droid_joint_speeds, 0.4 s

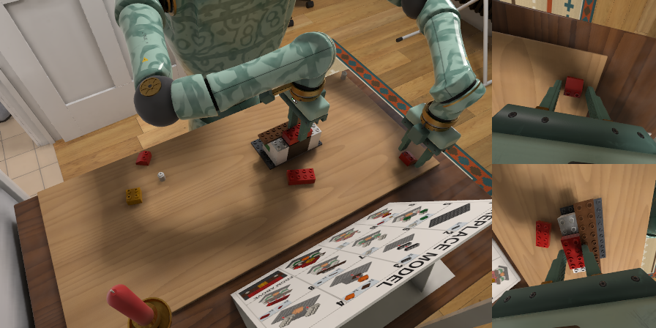R joints 96 19 -77 100 -141 127 124, 486 -57 884, 0 1 -100, -100 -1 0, 30. L joints 98 26 -89 62 118 -102 -23, 644 186 816, 0 0 -100, 100 -3 0, 46. Torso joints 199. Base. Camera 867 -407 1470, -50 28 -82, 48 88 0

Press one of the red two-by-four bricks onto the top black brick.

[-0.08, 0.00, -0.03, -0.01, -0.04, -0.06, 0.02, 1.00, 0.00, -0.01, 0.00, -0.03, 0.00, 0.00, -0.02, 0.58, 0.000, 0.000, 0.000, 0.000]
